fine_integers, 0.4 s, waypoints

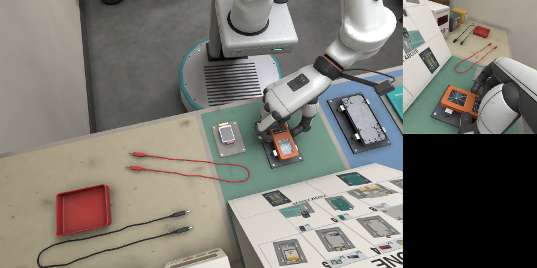R 614 -34 27, 38 2 -93, 12 -99 3, 30, tips 23 31 156, 23 102 158, 9 62 105, -14 57 94, -30 55 85. Camera 797 -280 605, -35 5 -94, 11 99 1
61380,-3417,2669,30750,2000,6053,2982,2254,3074,15628,2314,10175,15766,884,6198,10533,-1425,5697,9355,-3047,5546,8454

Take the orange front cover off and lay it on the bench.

61369,-3415,2712,30755,1998,6056,1147,2275,3409,15613,2314,9941,15746,899,6193,10562,-1438,5690,9398,-3002,5540,8492
